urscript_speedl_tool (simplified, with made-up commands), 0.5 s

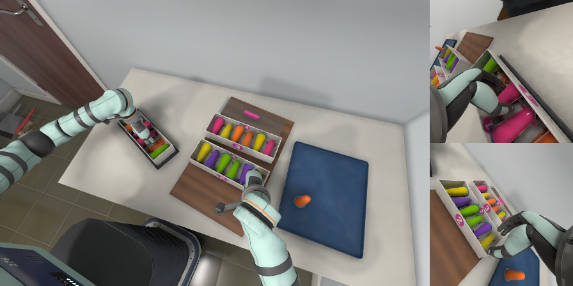R 73 589 131, 0 100 0, 24 0 97, 38, tips 13 14 105, 18 65 106, 3 65 105. L -323 714 363, -19 97 18, -70 -26 67, 33, tips 12 -16 104, 18 -62 105, 3 -62 105. Base. Camera 760, -4 91 42, 100 5 0

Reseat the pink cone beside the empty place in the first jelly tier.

right: speedl(in_tool([0.000, 0.000, 0.000, 0.00, 0.00, 0.00]), a=5)
right: rq_move(135)
right: set_thumb([0.000, 0.000, 0.000])
right: set_index([0.000, 0.000, 0.000])
right: set_middle([0.000, 0.000, 0.000])
left: speedl(in_tool([0.001, 0.001, 0.002, 0.00, 0.00, 0.00]), a=5)
left: rq_move(180)
left: set_thumb([0.002, -0.007, 0.000])
left: set_index([0.000, 0.013, 0.000])
left: set_middle([0.000, 0.011, 0.000])
set_base([0.000, 0.000, 0.000])
